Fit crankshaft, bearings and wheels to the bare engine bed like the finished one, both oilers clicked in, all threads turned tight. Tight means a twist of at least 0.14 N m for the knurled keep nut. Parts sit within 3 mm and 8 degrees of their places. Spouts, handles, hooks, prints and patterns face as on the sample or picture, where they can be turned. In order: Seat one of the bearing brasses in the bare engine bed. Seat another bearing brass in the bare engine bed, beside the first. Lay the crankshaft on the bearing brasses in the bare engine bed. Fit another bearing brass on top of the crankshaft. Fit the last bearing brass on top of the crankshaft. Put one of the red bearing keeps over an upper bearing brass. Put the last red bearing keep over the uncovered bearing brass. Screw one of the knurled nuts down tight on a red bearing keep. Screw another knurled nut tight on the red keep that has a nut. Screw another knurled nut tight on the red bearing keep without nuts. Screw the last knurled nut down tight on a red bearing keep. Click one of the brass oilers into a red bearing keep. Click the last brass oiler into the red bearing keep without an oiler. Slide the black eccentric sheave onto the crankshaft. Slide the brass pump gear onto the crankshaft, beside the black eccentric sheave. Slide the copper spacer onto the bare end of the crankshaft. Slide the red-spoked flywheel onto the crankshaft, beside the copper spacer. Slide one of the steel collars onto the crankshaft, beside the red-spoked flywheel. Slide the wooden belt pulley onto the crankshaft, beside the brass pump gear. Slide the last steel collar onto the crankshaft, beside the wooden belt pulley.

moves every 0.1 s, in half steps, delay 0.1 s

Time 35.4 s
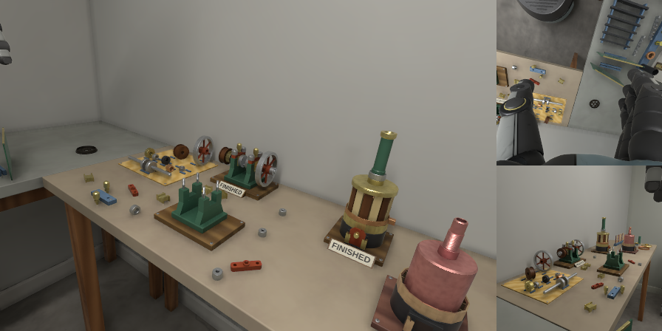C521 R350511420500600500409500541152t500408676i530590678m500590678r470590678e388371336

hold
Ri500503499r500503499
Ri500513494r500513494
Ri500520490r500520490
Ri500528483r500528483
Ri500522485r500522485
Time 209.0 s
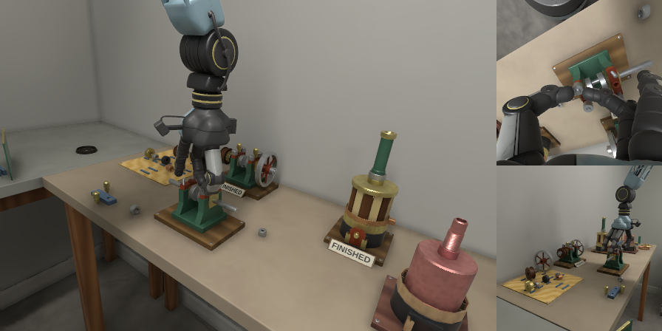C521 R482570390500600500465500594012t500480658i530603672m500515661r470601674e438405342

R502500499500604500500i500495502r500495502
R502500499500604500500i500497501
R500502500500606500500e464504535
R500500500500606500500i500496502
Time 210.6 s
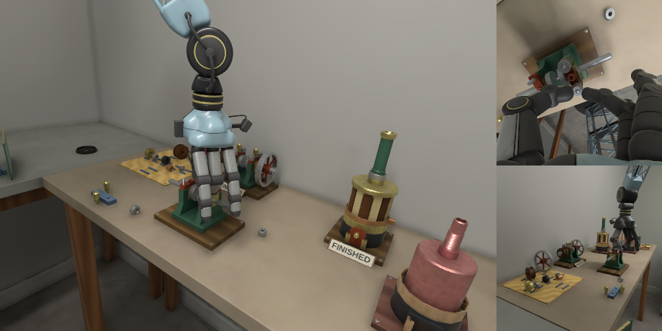C521 R483570389500600501536501407011t500479659i530595676m500514660r470595676e410412370

R497502499512610501500
R496502500511606499500
R496502500506598499500
R496500502502590499500e448530539
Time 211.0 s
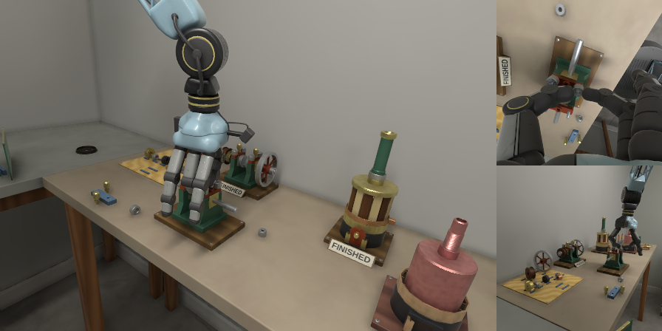C521 R483570389503600507458508410012t500480659i530595676m500515660r470595676e404415374

R497502504498586501500
R497502504496582502500
R499500503498558501500
R501502502500524500500
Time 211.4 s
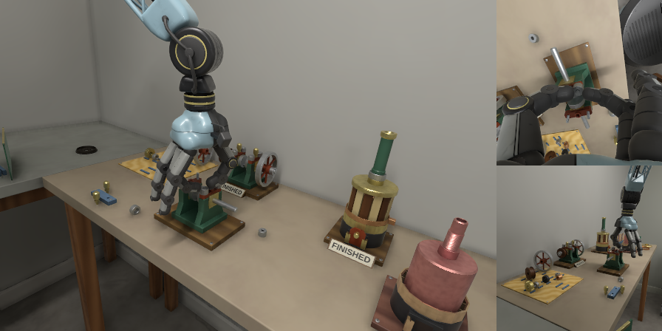C521 R482570389506600503413507451012t500480659i530595676m500515661r470595676e393422383

R502502499
R502502499500500500500
hold
Ri500499500m500493496
Rt500502499m500497499
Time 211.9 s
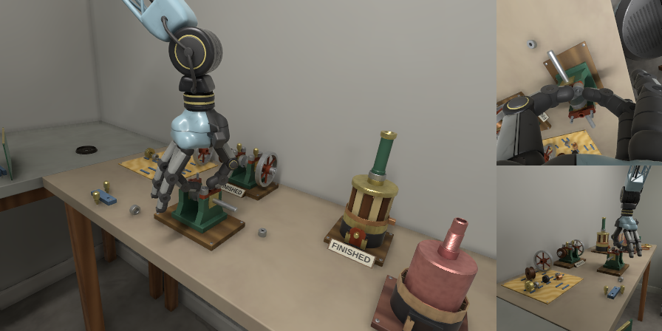C521 R482570389506600503410507456012t500480659i530595676m500515660r470595676e391424385

Rt500499500i500501500m500500501
Ri500501500m500501500
hold
Rt500498500m500502500
Rt500497500m500503500
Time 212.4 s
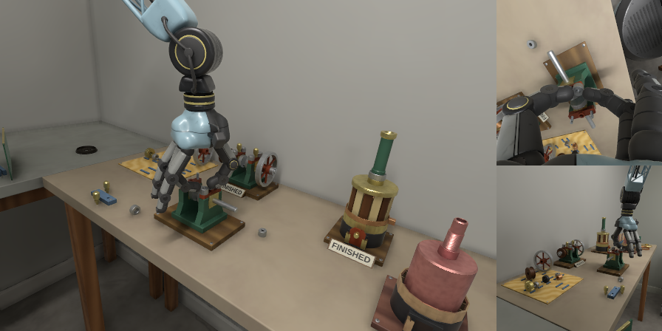C521 R482570389506600503411507456013t500479658i530596676m500515660r470595676e391424385

R500500500t500498500
R500500500500498500500t500501500i500503498r500504498
R500498500500474500500t500498500i500515491m500504500r500515492
R501496497501442497500i500521487m500504500r500520488
R503496496501422497500i500516490r500519488
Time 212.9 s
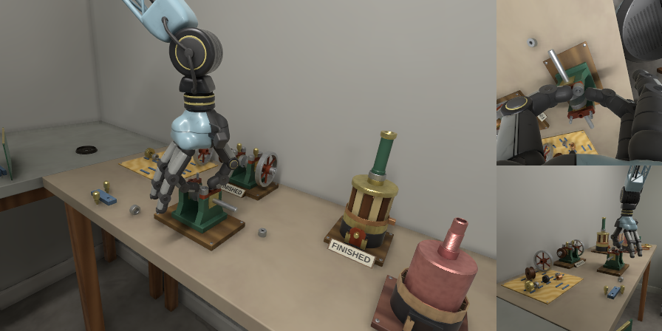C521 R482570389506600504414507449018t500478658i530600674m500519660r470600674e392423384

R503496496502416499500t500499500i500514490m500502500r500515489e546466459
R502498499498414501500i500510492r500510493
R502498499495408503500i500508494r500506495
R503498501490404503500
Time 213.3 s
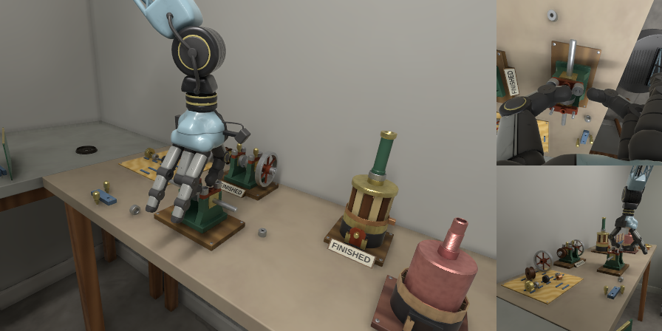C521 R483569389504600507452508413023t500476658i530618662m500522660r470620661e401416375

R504500503489402501500i500502498
R502500504490402499500r500501499
R502498499495402498500
R502498499500402500500
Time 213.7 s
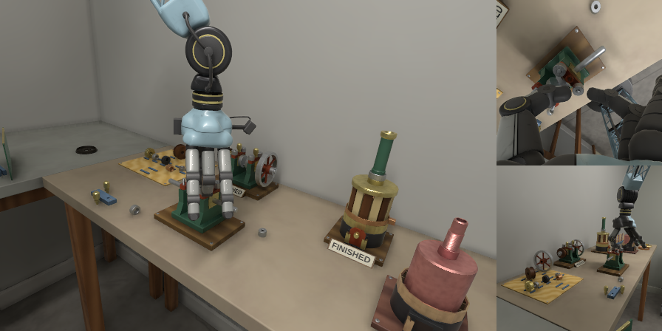C521 R483569389500600501522501402023t500475658i530624658m500522660r470624657e408413371

R503504501501402502500
R501510502500400500500t500502500m500498500
R502514504502400499500t500505500m500495500
R500514500500408500500m500495500
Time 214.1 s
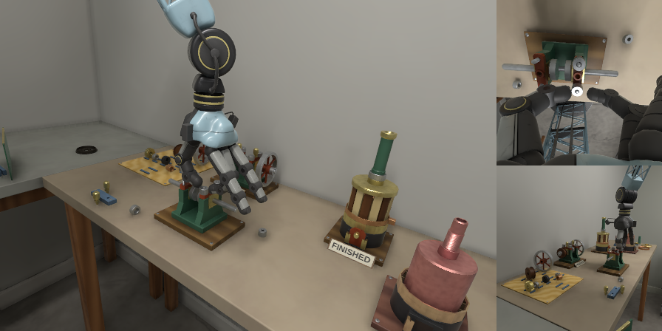C521 R483570389500600500583500444023t500475658i530625657m500522660r470624657e417410364

R502508499500444500500t500499500m500495500
Rt500499500m500495500
Rm500495500
Rt500503499i500499501m500495497r500499501
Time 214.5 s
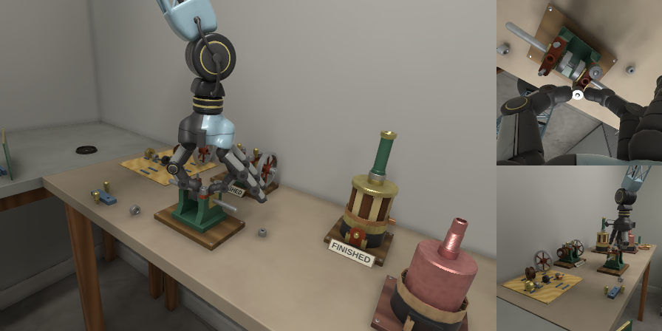C521 R483572390500600500600500494016t500477658i530625657m500517661r470624657e422409361

Rt500510495i500495504m500485490r500494505
Rt500517491i500493506m500476483r500493506
R500502496500500500500t500518490i500492506m500473481r500492506
Rt500519491i500492506m500473482r500492506
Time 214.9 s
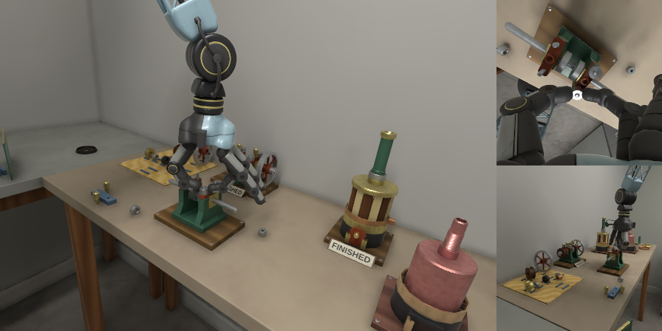C521 R483572390500600500600500494013t500478657i530622659m500514659r470621660e422409361

Ri500492506r500492506
Ri500492505r500492505
Ri500492505m500472481r500492505
R502504495500506500500i500492505r500492505
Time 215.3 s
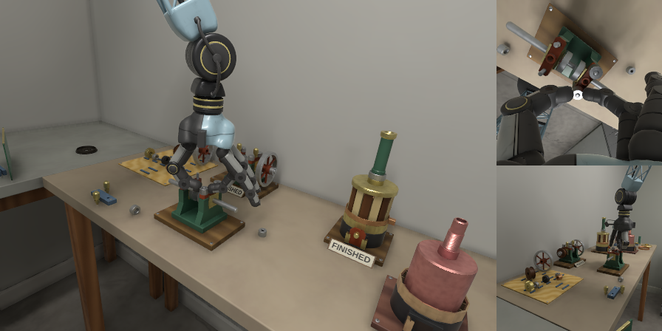C521 R483572390500600500600500495012t500479657i530612666m500515660r470612667e422409361

R502504495500524500500i500492505r500492505
R502504495500542500500i500492504r500492505e485508519
R502504495500550500500i500491504r500493504
R502504495500554500500
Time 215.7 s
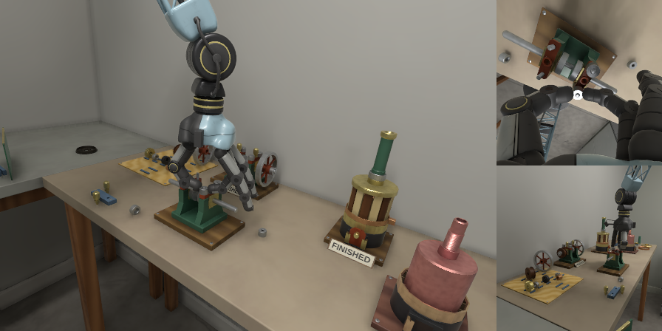C521 R483572390500600500599500484012t500479657i530603672m500515660r470602673e420409363

R500504496500554500500
R500504496500554500500
R499504494500554500500
R499504494500554500500
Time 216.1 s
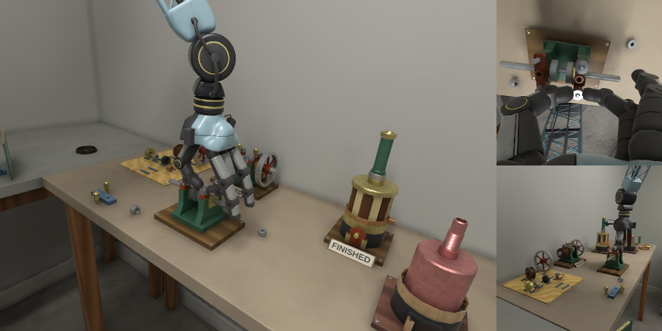C521 R483572390500600500586500449012t500479657i530595675m500515660r470597676e417411366

R498504496500554500500
R498504496499554498500
R498504496499554498500
R498504496500554500500
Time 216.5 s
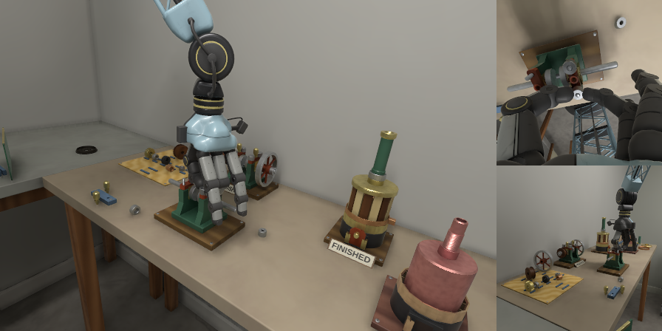C521 R483572389500600500557500418012t500479657i530595675m500515659r470597676e413413370

R498504496500554500500e476518527
R500500500500500500500
hold
hold
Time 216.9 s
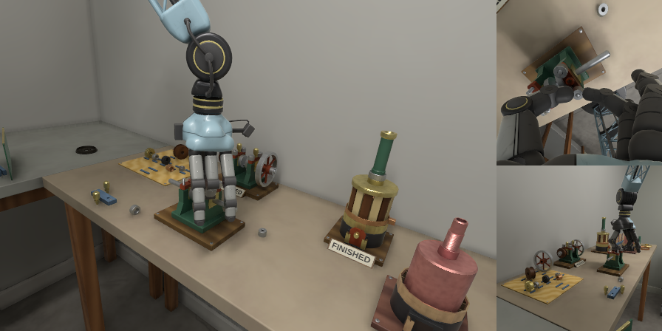C521 R483572389500600500533500406012t500479657i530595675m500515660r470597676e410414373

hold
hold
Rt500516491i500499501
Rt500508496m500485492
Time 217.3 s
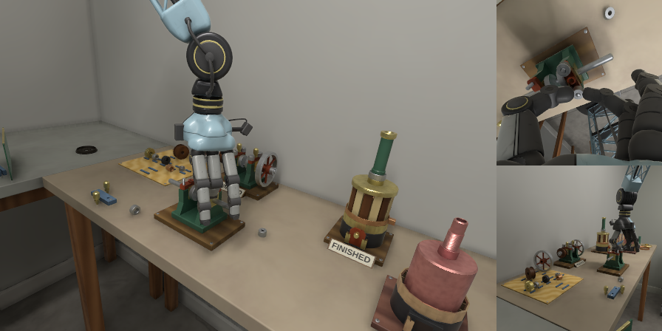C521 R483572389500600500542500409012t500480657i530595675m500515660r470597676e410414372

Rt500500499i500500499m500499500
Rt500499500i500500499m500501500
hold
Rt500499500i500501500m500501500
Ri500503499r500502499
R501496497500476500500t500496500m500504500
R501486497500438500500t500495500i500514493m500507499r500513492
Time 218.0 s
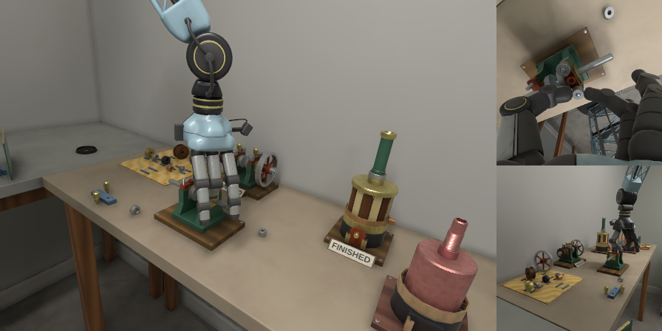C521 R483572389500600500542500409016t500477657i530596675m500517661r470597676e410414372

R501488497500414500500t500495501i500519490m500506499r500516490
R500500500500406500500t500501501i500524484m500499499r500524483
R500512504498404501500t500507501i500517488m500495500
R502514504500406500500m500495500
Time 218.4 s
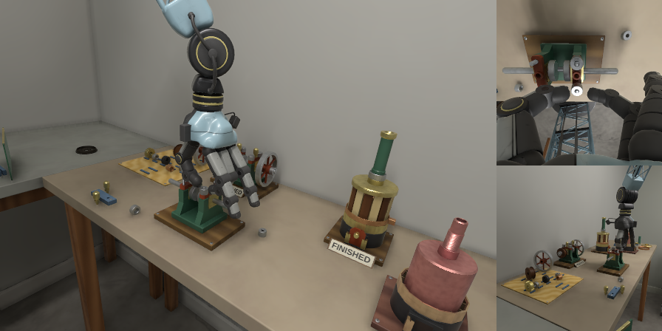C521 R483570389500600500584500446026t500473657i530615665m500523660r470614666e416410365

R501510502500430500500m500495500
R501504497500468500500t500499500m500495500
Rm500495500
Rt500503498i500498501m500494496r500499501
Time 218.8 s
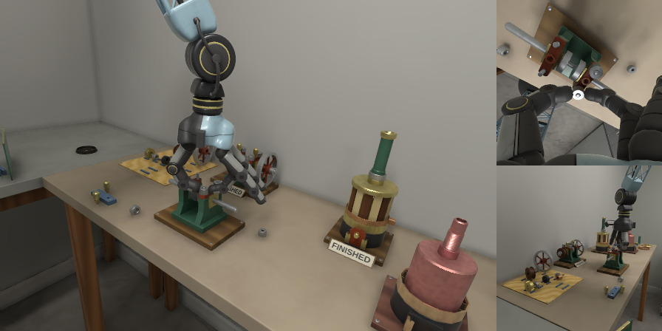C521 R483572390500600500600500493016t500478658i530625657m500517660r470624657e422409362

Rt500511495i500495504m500484490r500494505
Rt500518491i500493506m500475483r500493506
Rt500518491i500492506m500475483r500492506
Rt500519490i500492506m500473482r500492506
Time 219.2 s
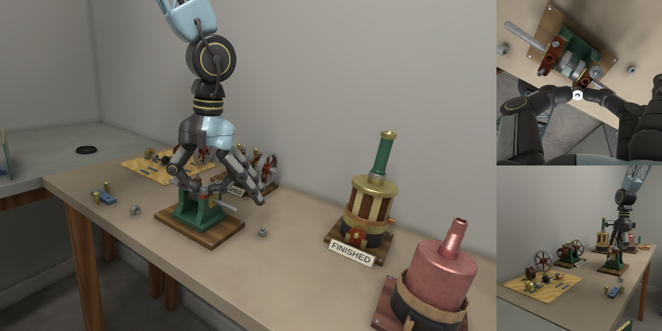C521 R483572390500600500600500494013t500478657i530620660m500515659r470620661e422409362

Ri500492506r500492506
Rt500518491i500492505r500492505
Ri500492505r500492505
Ri500492505r500492505
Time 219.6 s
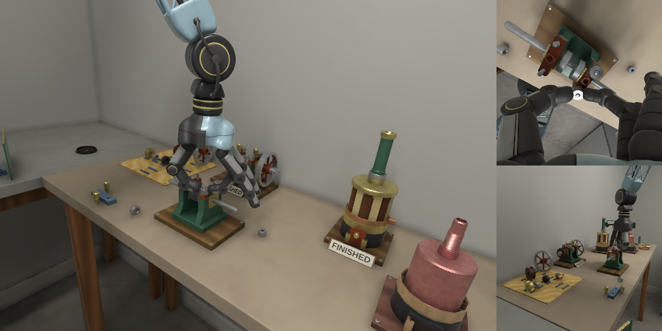C521 R483572390500600500600500494013t500479657i530611668m500515659r470610668e422409362

R503502496501512502500i500492505r500492505
R503502496501528502500i500492504r500492504
R503502496500540500500
R502502495500542500500i500495502r500495502
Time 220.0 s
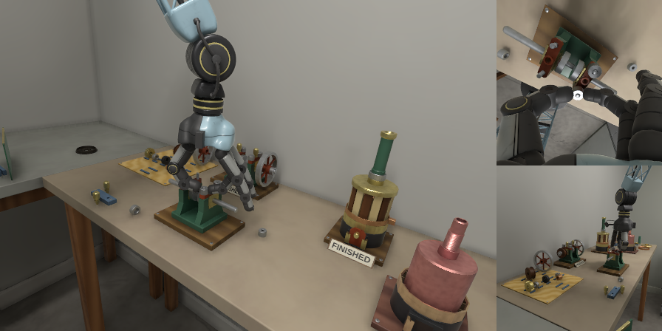C521 R483572390500600500599500485013t500479657i530601674m500515659r470601674e421409362

R502502495500542500500
R502502495501542502500i500497501r500497501
R502502495501544502500
R501502497500544500500
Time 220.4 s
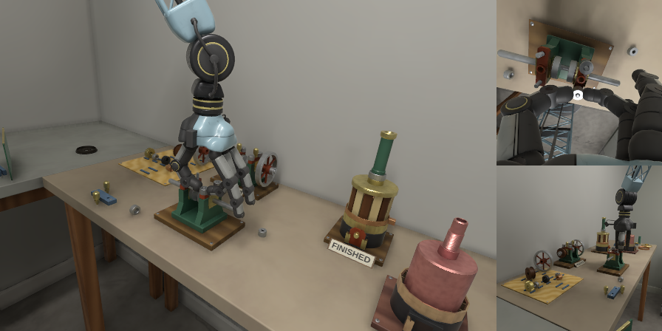C521 R483572389500600500591500458012t500479657i530596676m500515659r470596676e419410365

R501502497498536501500
R502502499498526501500
R500500500500490500500
hold
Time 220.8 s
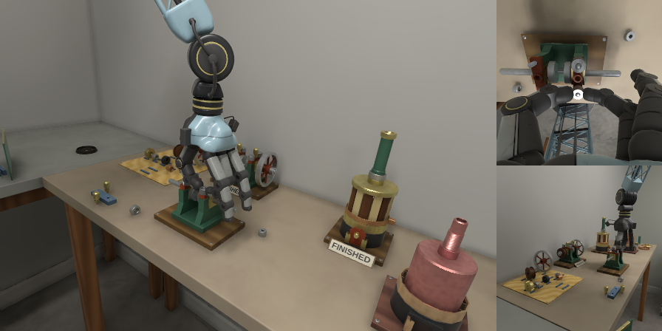C521 R483572389500600500579500439013t500479657i530594676m500515659r470594676e416411367

hold
hold
hold
Rt500509496m500484492
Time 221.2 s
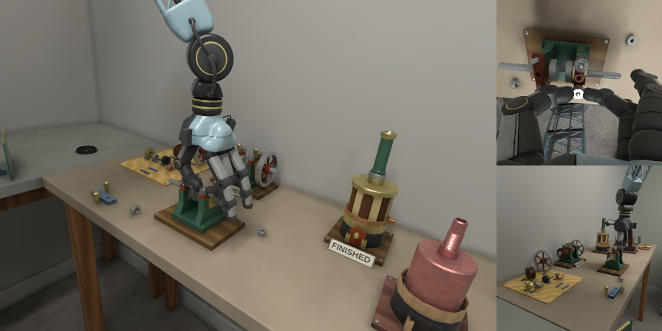C521 R483572389500600500584500446012t500479657i530594676m500515660r470594676e417411366

Rt500501500m500499500
Rt500499500m500500501
Rm500501500
Rt500499499
Ri500502499m500501499r500502499
Rt500498499m500502499
Rt500498500m500502499
R500490500t500496500m500503500
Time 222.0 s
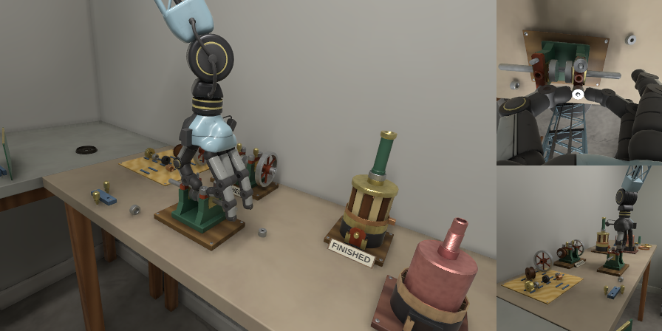C521 R483572389500600500583500445018t500477657i530595675m500518660r470595676e417411366

R500470500
R513456500500482500500t500497501i500511495m500504501r500511495
R534454500500452500500i500519489m500505500r500519489
R551470502500428500500t500500501m500504500r500520488
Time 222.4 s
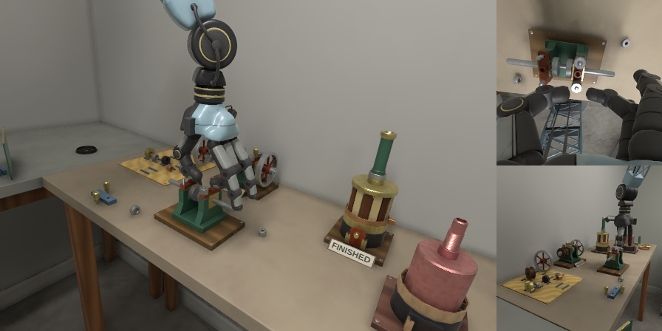C521 R484567389500600500586500449024t500473657i530598674m500521660r470598674e415408363

R558492503500416500500i500515490r500517488
R556508504500412500500i500510493r500511492
R554516503500412500500i500509493r500507494
R551520502500412500500
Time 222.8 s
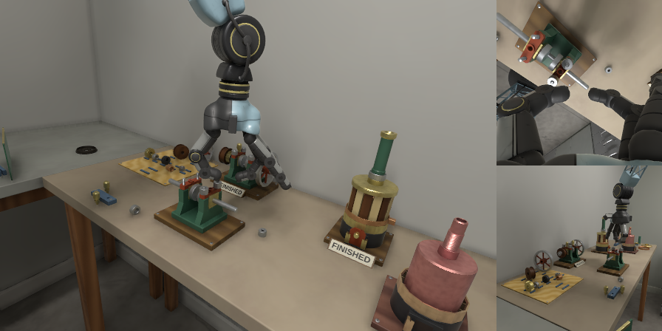C521 R497564390500600500599500515028t500473658i530620661m500525660r470622659e426408358

R548524501500412500500
R546526500500410500500i500502498
R544530501500408500500
R542534502500408500500
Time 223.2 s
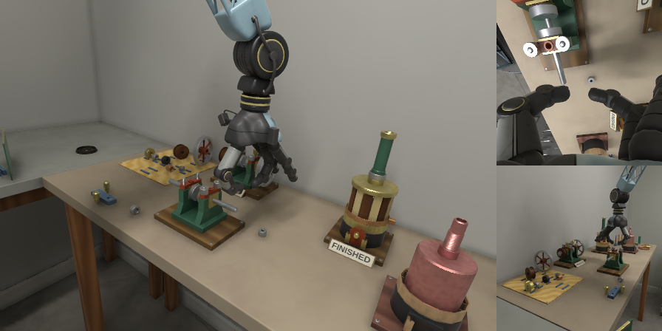C521 R507570390500600499568501573028t500473658i530624657m500525660r470624657e440411355

R539538501500410500500
R537544501502410499500e561530487
R532552501502410499500
R524554503502420499500
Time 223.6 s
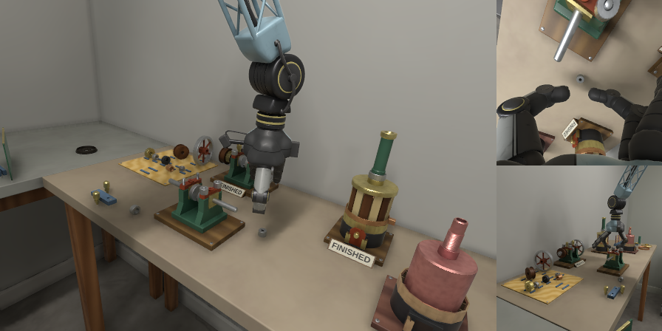C521 R515579391500600499506501600028t500473658i530625657m500525660r470624657e454417352

R514548501500440500500
R506534499500460500500
R502516499502482499500
hold
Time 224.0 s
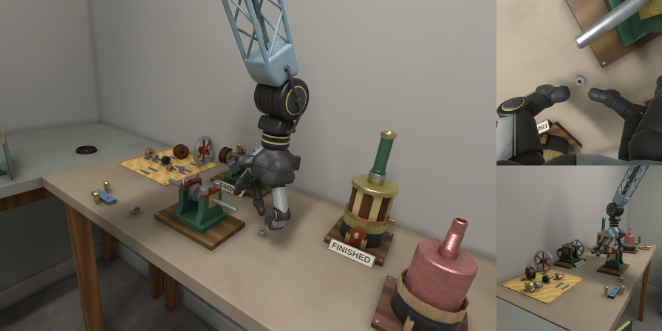C521 R518588391500600499465501594028t500473658i530625657m500525660r470624657e464424351

R500500500
hold
R498504501500500500500
R496516500500498500500
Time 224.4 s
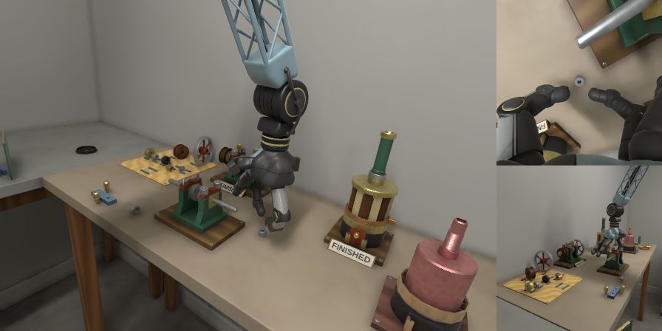C521 R518588391500600500465500594028t500473658i530625657m500525660r470624657e465424351

R494526501
R496530502500498500500
R498526501t500503500m500497500
R500518500t500505500m500495500
